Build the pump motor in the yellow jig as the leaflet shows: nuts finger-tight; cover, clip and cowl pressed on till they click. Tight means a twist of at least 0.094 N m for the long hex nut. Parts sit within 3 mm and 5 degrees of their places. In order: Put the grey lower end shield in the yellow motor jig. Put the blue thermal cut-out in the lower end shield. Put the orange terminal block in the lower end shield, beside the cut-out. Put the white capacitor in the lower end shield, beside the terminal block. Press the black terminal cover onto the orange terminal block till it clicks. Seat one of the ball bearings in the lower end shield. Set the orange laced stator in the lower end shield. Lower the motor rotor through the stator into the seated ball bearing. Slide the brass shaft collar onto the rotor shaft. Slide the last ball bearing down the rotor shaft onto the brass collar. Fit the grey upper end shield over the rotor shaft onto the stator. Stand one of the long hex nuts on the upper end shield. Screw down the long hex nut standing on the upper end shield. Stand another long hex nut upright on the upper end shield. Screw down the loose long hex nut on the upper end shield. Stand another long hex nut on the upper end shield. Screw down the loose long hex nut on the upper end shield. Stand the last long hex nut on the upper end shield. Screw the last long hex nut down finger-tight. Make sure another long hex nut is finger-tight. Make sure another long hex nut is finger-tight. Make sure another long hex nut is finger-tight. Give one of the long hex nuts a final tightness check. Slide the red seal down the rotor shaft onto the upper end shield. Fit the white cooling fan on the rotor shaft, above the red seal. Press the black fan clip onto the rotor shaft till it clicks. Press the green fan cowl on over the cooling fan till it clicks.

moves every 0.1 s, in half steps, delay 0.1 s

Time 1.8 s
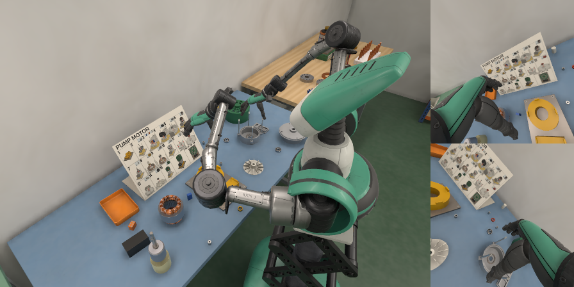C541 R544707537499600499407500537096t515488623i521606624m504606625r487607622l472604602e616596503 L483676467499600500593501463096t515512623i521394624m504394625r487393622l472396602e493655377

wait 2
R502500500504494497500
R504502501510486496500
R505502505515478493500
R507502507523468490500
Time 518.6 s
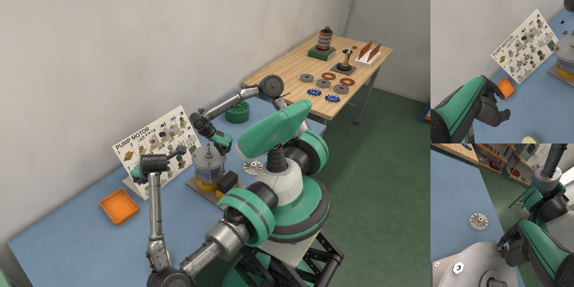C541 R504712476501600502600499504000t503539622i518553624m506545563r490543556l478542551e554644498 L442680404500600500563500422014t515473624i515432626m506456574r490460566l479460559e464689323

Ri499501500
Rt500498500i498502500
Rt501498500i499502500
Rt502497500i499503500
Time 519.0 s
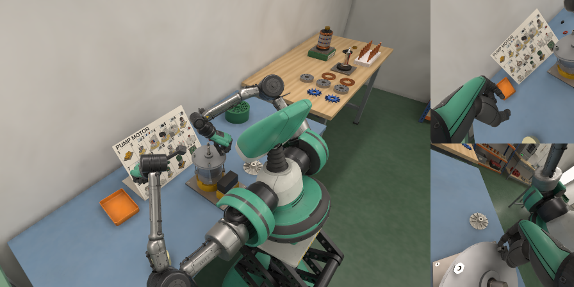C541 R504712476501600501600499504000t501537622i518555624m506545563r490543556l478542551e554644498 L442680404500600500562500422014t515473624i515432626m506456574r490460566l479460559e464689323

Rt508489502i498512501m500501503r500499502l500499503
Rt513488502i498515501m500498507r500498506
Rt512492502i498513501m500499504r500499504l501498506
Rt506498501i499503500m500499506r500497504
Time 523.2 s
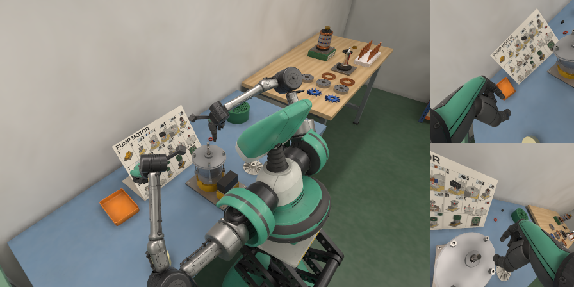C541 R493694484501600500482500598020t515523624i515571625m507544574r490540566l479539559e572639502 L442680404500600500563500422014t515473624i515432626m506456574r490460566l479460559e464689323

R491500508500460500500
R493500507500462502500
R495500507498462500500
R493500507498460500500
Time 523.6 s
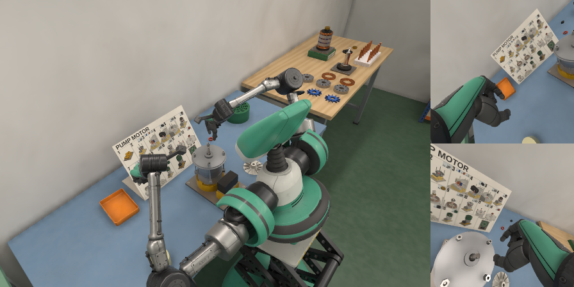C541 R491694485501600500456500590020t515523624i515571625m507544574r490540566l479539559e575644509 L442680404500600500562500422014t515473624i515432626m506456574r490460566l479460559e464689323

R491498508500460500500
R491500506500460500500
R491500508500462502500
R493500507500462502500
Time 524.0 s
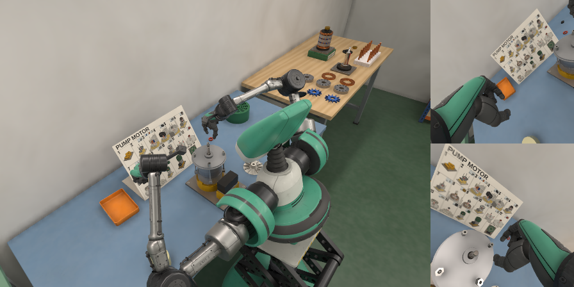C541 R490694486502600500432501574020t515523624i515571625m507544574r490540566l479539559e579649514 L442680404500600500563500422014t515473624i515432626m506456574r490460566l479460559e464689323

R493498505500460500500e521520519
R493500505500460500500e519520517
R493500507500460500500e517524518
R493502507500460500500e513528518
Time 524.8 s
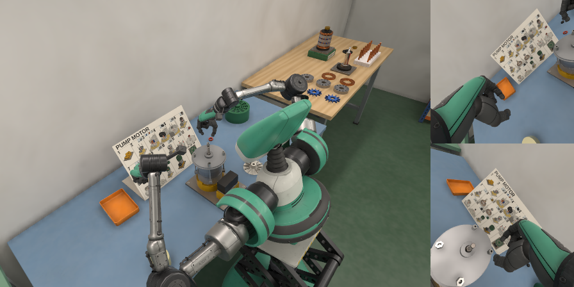C541 R486697489501600501404501527020t515523624i515571625m507544574r490540566l479539559e585659522 L442680404500600500562500422014t515473624i515432626m506456574r490460566l479460559e464689324

R500544500500492502500
R500524500
hold
R500500500
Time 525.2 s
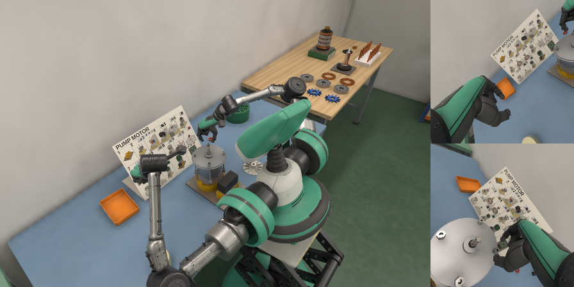C541 R486706489501600501402501520020t515523624i515571625m507544574r490540566l479539559e586664524 L442680404500600500562500422014t515473624i515432626m506456574r490460566l479460559e464689324

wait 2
R511508502
R521518505
R517526505
R509528503
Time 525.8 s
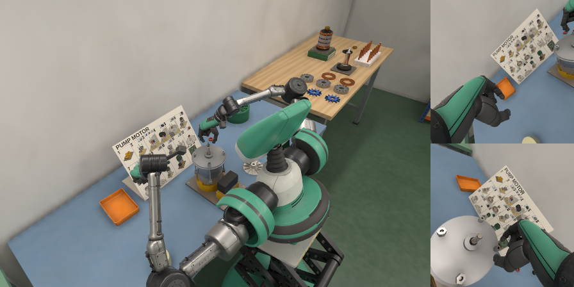C541 R488708490501600501402500520020t515523624i515571625m507544574r490540566l479539559e588665525 L442680404500600500562500422014t515473624i515432626m506456574r490460566l479460559e464689324

R500520500
hold
hold
R502498500
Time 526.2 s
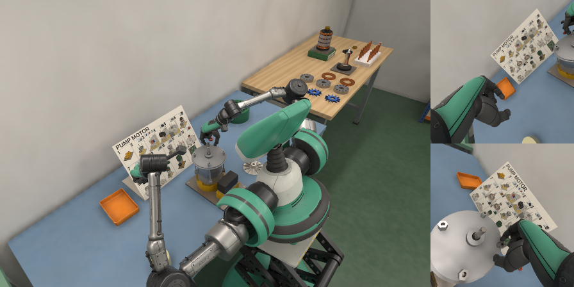C541 R489712490501600501402500520020t515523624i515571625m507544574r490540566l479539559e589667526 L442680404500600500563500422014t515473624i515432626m506456574r490460566l479460559e464689324

hold
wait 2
R502500500
R508500499
R512498496
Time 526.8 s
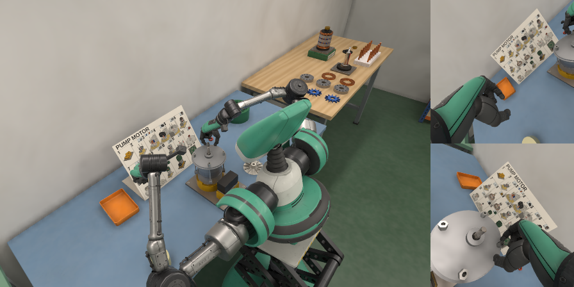C541 R489711490501600501402500520020t515523624i515571625m507544574r490540566l479539559e589667526 L442680404500600500563500422014t515473624i515432626m506456574r490460566l479460559e464689324

R512498500
R509500505i500498500e510496498
R509500509i500496500
R511500508i500494499
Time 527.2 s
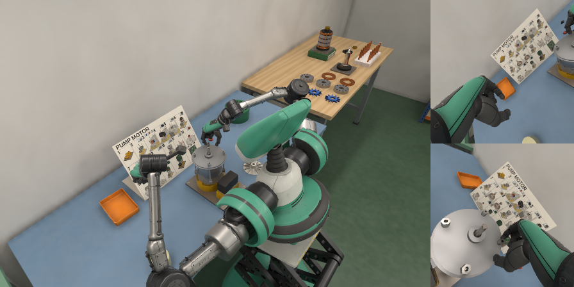C541 R491711490501600501402500520022t515523624i515575626m507544574r490540566l479539559e591667526 L442680404500600500563500422014t515473624i515432626m506456574r490460566l479460559e464689323

R513500506i500493499
R515500504i500491499
R514500498i501491499
R513500494
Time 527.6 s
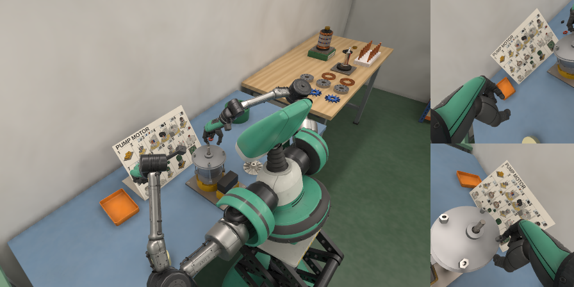C541 R493711492500600501402500520022t515522624i514575626m507544574r490540566l479539559e593667526 L442681404500600500563500422014t515473624i515432626m506456574r490460566l479460559e464689323

R513498490i502491499
R512498488i502491499
R508500485
R503500483
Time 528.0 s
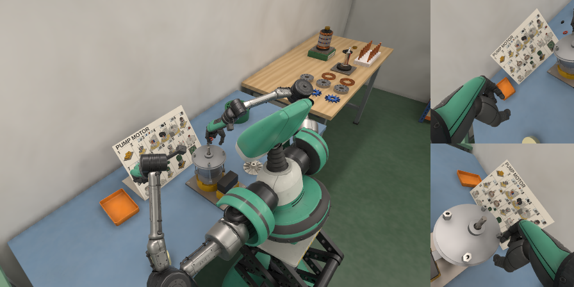C541 R495711491500600501402500520018t515522624i515567625m507543574r490540566l479539559e595668526 L442680404500600500562500422014t515473624i515432626m506456574r490460566l479460559e464689323

R500500486i500501500
R498500488i499504500
R496500490i499506501
R492498491i499507501
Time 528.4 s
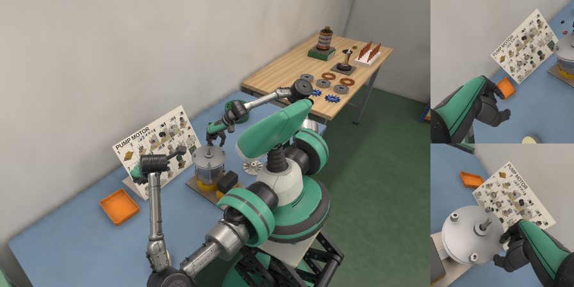C541 R495711488501600501402500520017t515522624i516565624m507544574r490540566l479539559e594667526 L442680404500600500563500422014t515473624i515432626m506456574r490460566l479460559e464689323

R489498494i499507501
R487500496i499507501
R488502500
R488500504i499506501
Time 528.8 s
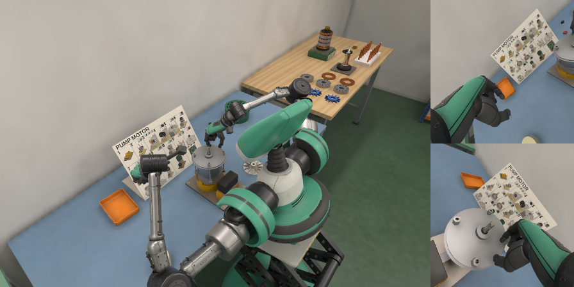C541 R494711487501600501402500520019t515523624i515569625m507544574r490540566l479539559e592666525 L442680404500600500563500422014t515473624i515432626m506456574r490460566l479460559e464689323

R487500508i499507501
R488500512
R490502514
R494500515
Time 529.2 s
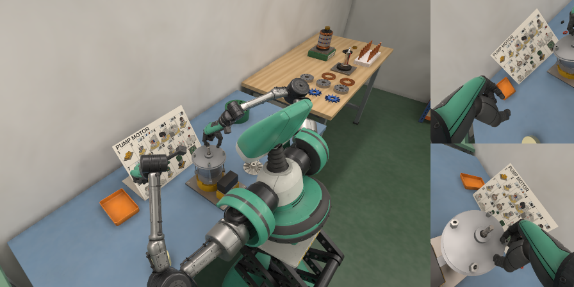C541 R491711487501600501402500519021t515523624i516572626m507544574r490540566l479539559e590666525 L442680404500600500563500422014t515473624i515432626m506456574r490460566l479460559e464689323

R499500516
R500500502500500500500
Ri497504499
hold
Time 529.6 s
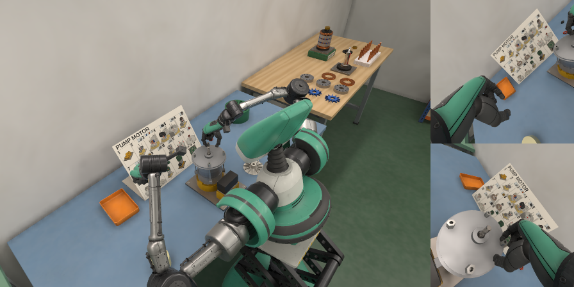C541 R491711488501600501402501519020t515523624i516572626m507544574r490540566l479539559e590667526 L442680404500600500563500422014t515473624i515432626m506456574r490460566l479460559e464689323

hold
Ri499498500
Ri499497500
Ri500495500
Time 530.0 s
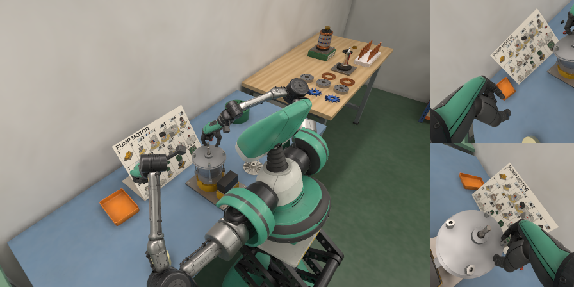C541 R490711488501600501402501519023t515522624i514577625m507544574r490540566l479539559e589666526 L442680404500600500562500422014t515473624i515432626m506456574r490460566l479460559e464689323

Ri500494500
R498500500i501494500
R494500503i501493499
R493500507i501493499
R496500513i501494499
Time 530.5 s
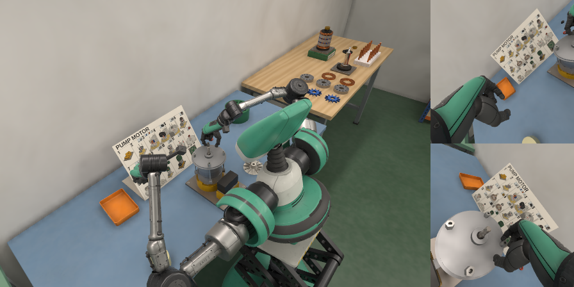C541 R490711488501600501402501519021t515522624i514574626m507543574r490540566l479539559e589666526 L442680404500600500563500422014t515473624i515432626m506456574r490460566l479460559e464689323

R500498510
hold
hold
Ri500497500
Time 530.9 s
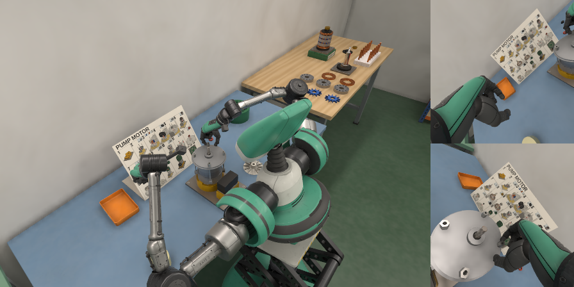C541 R489711490501600501402501519020t515522624i515570625m507543574r490540566l479539559e589667526 L442680404500600500563500422014t515473624i515432626m506456574r490460566l479460559e464689323

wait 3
R496500503500498500500t500503500i500498500
R491500506498494500500t500504500i500499500
R489500506498494502500
R488500504498494502500t500501500i500499500
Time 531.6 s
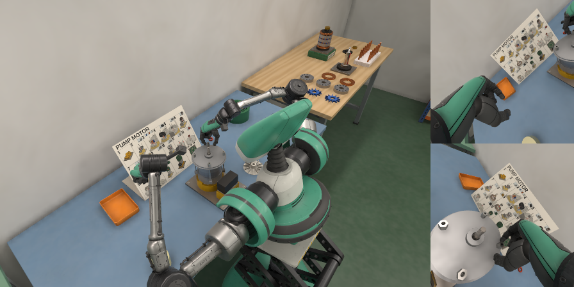C541 R488711491501600500401501517016t515525624i515569625m507543574r490540566l479539559e589667526 L442680404500600500562500422014t515473624i515432626m506456574r490460566l479460559e464689323

Rt501507499i501490498m500500499r500500499
R498500500t500501500i500498500m499500500r500500501
Rt501506499i501494499r499500500
Rt501515496i502485496m500500498r500501498l500500498
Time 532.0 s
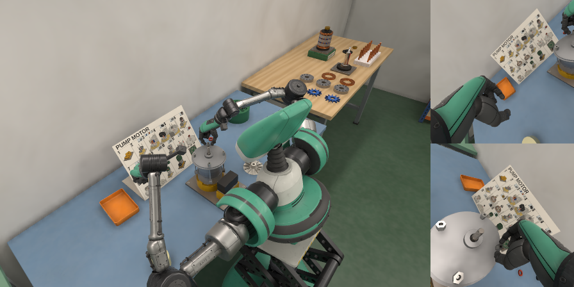C541 R487712491500600500401500515010t515529624i516564625m506543574r490540566l479539559e588668526 L442680404500600500563500422014t515473624i515432626m506456574r490460566l479460559e464689323

Rt500501500i500498500m500500501r500501500l501500500
Rt499495501i499506501r500500501l500500501
Rt499491502i499508501
Rt499495501i499505501
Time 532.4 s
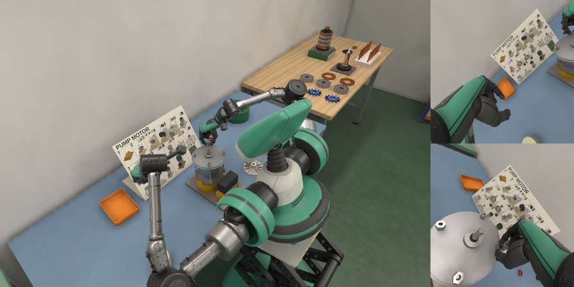C541 R487712491500600500401500515008t515531623i516563625m506543574r490541566l479539559e588668526 L442680404500600500563500422014t515473624i515432626m506456574r490460566l479460559e464689323

Rt500501501i500499501
R500498498500498500500t500506500i500496500
R498498498500494500500i500494500
Rt500506500i500494500
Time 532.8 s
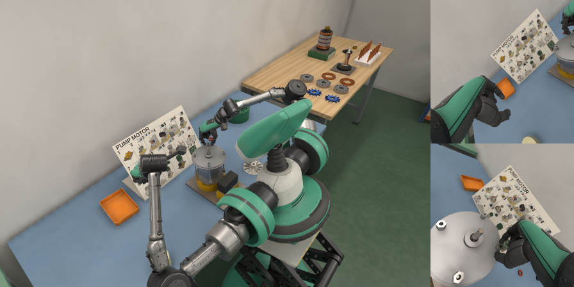C541 R487711491500600500401500514008t515531624i516564626m506543575r490540566l478539560e588668526 L442680404500600500563500422014t515473624i515432626m506456574r490460566l479460559e464689323

Rt500504500i500495500
Rt500504500i501494500
Rt500501499i500497499
Rt502517494i503482493m500500498r500500498l501500499
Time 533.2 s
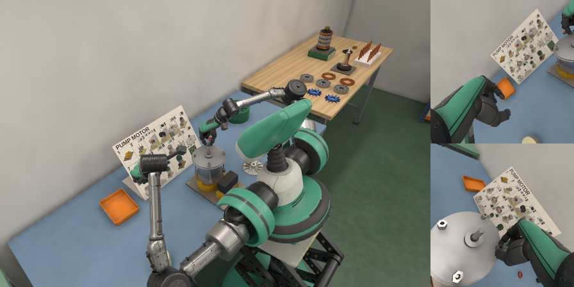C541 R486711491500600500401500512002t515534625i516559626m506543575r490540566l478539560e588668526 L442680404500600500563500422014t515473624i515432626m506456574r490460566l479460559e464689323

Rt504532485i506468483m500500497r500500497l501500497
Rt506542476i509460474
Rm500500497r500500497l501500497
Rm500500497r500500497l501500498
Rm500500497l501500498
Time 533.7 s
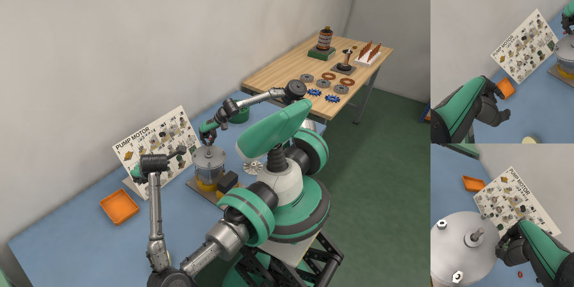C541 R486712491500600500401500512000t515536624i516557625m506544571r490540562l479540556e588668526 L442680404500600500563500422014t515473624i515432626m506456574r490460566l479460559e464689323

Rm500500497r500500497l500500498
hold
Rm500500497r500501497l500500498
hold
R500498498500502498500m500500497r500501498l500501498
R500498498500512500500
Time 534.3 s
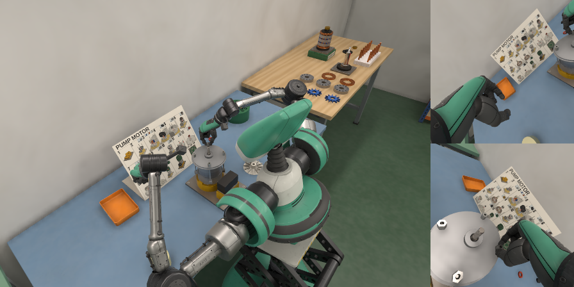C541 R486712491500600500401500512000t515536624i516557625m506544566r490541558l479540553e588668526 L442680404500600500563500422014t515473624i515432626m506456574r490460566l479460559e464689323

R500498500500522500500t506540477m500500497r500501498
R502498500502528500500
R500498500502530500500m500501498r500501499l500501499
R500498500500530500500e486478490
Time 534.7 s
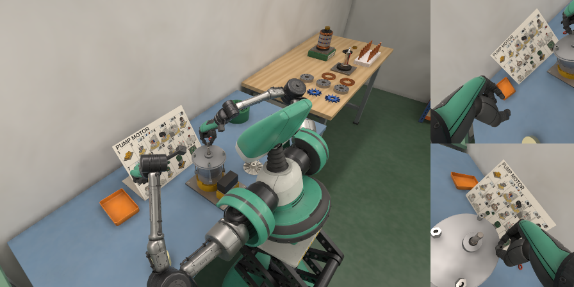C541 R486712491500600500404500527000t514536624i516557625m506544563r490542556l478541552e587667526 L442680404500600500563500422014t515473624i515432626m506456574r490460566l479460559e464689323

R500498500500528500500
R500498500500528498500
R500498502500528498500
R502498502500518500500t512540477r499501500
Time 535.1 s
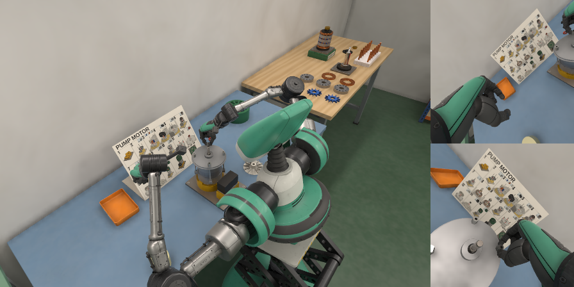C541 R486712490500600500411500546000t511537623i517557625m506545563r490542556l478542551e583663524 L442680404500600500563500422014t515473624i515432626m506456574r490460566l479460559e465688323

R502498502502508500500
hold
hold
R502498502500508500500
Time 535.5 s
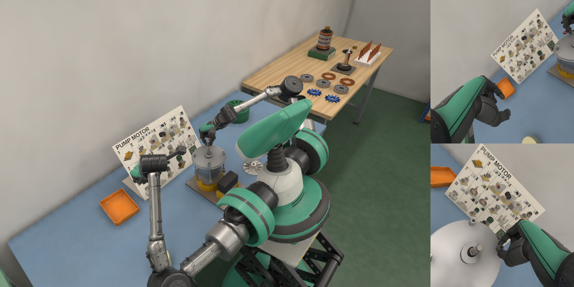C541 R486712490500600500414500552000t510537623i517556625m506545563r490543556l478542551e582661523 L442680404500600500563500422014t515473624i515432626m506456574r490460566l479460559e465688323

R502498502500516500500t514540477
R502498502500522500500
R502498502500522498500t516540477i508462476
R502498502500522498500
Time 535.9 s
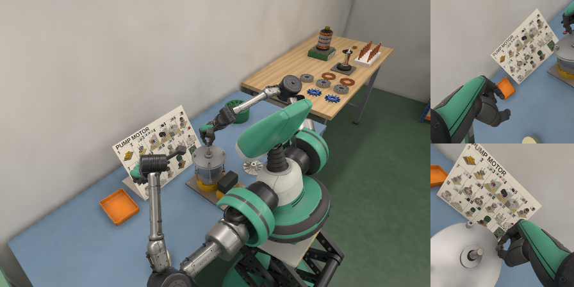C541 R486712491499600500421500561000t509537623i517556625m506545563r490543556l478542551e580660522 L442680404500600500563500422014t515473624i515432626m506456574r490460566l479460559e465688323

R502498502500522498500e486482486
R502498502500522500500
R502496502500522500500t517540476
hold
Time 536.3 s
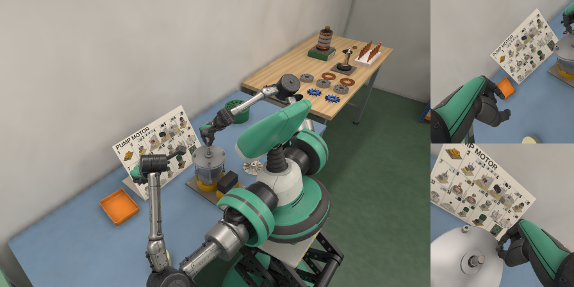C541 R486712491500600500431500572000t509537623i517556625m506545563r490543556l478542551e577657520 L442681404500600500562500422014t515473624i515432626m506456574r490460566l479460559e464689323

Rt519541476
R504498501500502500500
hold
hold
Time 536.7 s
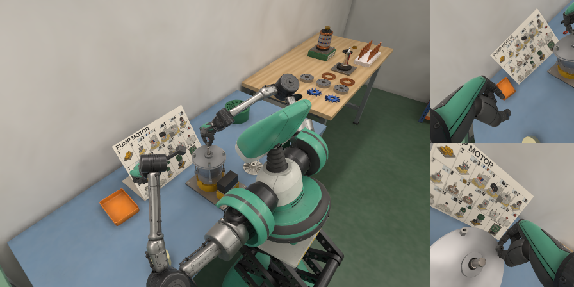C541 R486712491499600500434500575000t510537623i517556625m506545563r490543556l478542551e576657519 L442680404500600500563500422014t515473624i515432626m506456574r490460566l479460559e464689323

R502498500502510498500
R502498502502518498500t519541475i508463477
R502498502500514498500
Rt520541475
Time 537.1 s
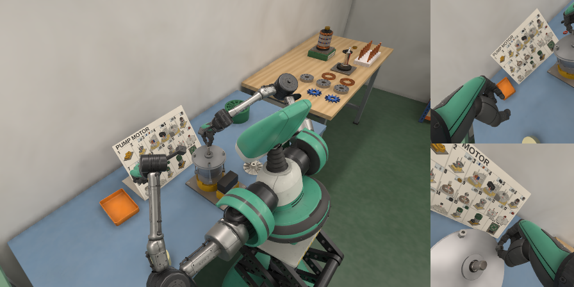C541 R486712491500600500440500580000t510537623i517556625m506545563r490543556l478542551e574656518 L442680404500600500563500422014t515473624i515432626m506456574r490460566l479460559e464689323

R504498501500502500500
hold
hold
R502498500500500500500
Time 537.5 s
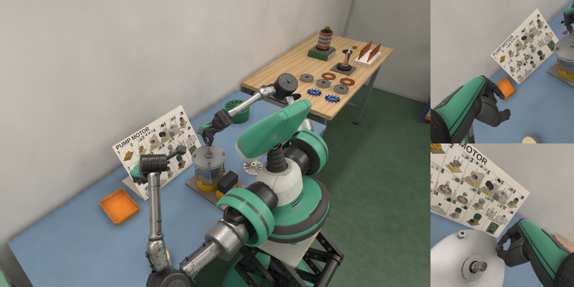C541 R486712491500600500441500581000t510536623i517556625m506545563r490543556l478542551e574655518 L442681404500600500563500422014t515473624i515432626m506456574r490460566l479460559e464689323

hold
hold
hold
R502498500500500500500
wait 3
Rt519541476i508464478
Rt511521492i503481492
Rt500499500i501500500
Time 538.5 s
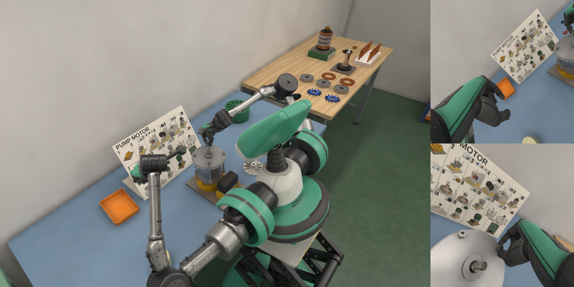C541 R486712491499600500440499580000t510536623i517556625m506545563r490543556l478542551e574656518 L442680404500600500563500422014t515473624i515432626m506456574r490460566l479460559e464689323

Ri498501500
Rt499498500i494502500
R498500498t500498499i497501499
Rt501497499i499502499
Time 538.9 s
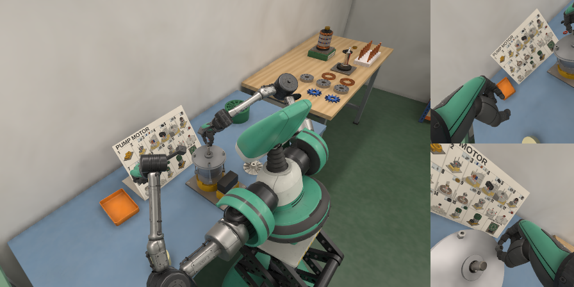C541 R486712491500600500441500581003t510534624i517559626m506545562r490543556l478542551e574655518 L442680404500600500563500422014t515473624i515432626m506456574r490460566l479460559e464689323

Rt503491500i499509499m500500502r500499504l500499503
Rt504491501i498511500m500499507
Rt503495501i498507500m500499505r501497504l501498506
Rt502499501i499501501m500500506r500499505
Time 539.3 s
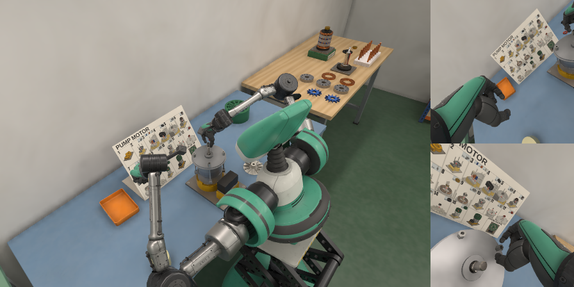C541 R486712491500600500441500581016t513525624i516568625m506544567r490542560l478540554e573655518 L442680404500600500563500422014t515473624i515432626m506456574r490460566l479460559e464689323

Rm500501504r500499505l500500503
Rt501501500r500500504l500500502
Rm500500502l500500502
Rm500500502r500500501
Rr500500501
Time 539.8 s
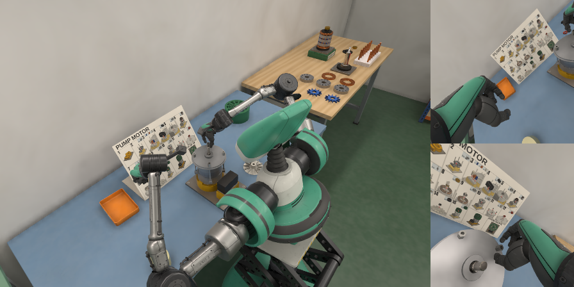C541 R486712491500600500441500581015t515526624i515568626m506544572r490540565l478539559e573655518 L442680404500600500563500422014t515473624i515432626m506456574r490460566l479460559e464689323

Rm500500502
Rm500499501
Rm500499501
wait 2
R502480500
R502456500500500498500
R502428500
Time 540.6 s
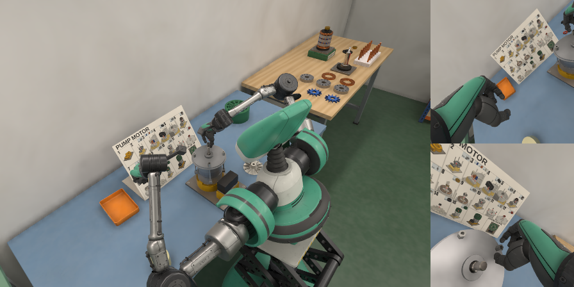C541 R486711491500600500441500581014t515526624i515567626m506544574r490540566l478539559e574655518 L442680404500600500563500422014t515473624i515432626m506456574r490460566l479460559e464689323

R501416492500498500500
R502422463500488500500
R505440432500474500500
R508466412500466500500e493478481
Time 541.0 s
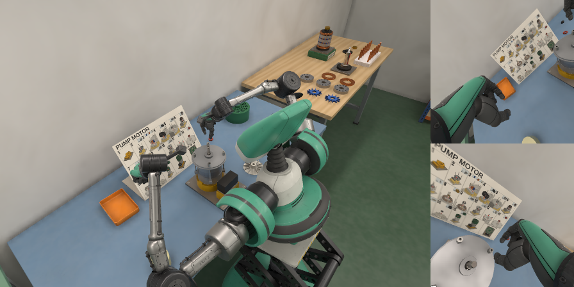C541 R487695488500600500438500579014t515526624i515567626m506544574r490540566l478539559e575651515 L442680404500600500562500422014t515473624i515432626m506456574r490460566l479460559e464689323

R508488401500462500500e489482482
R508506399500462500500
R507520404498462498500
R504544426498470498500
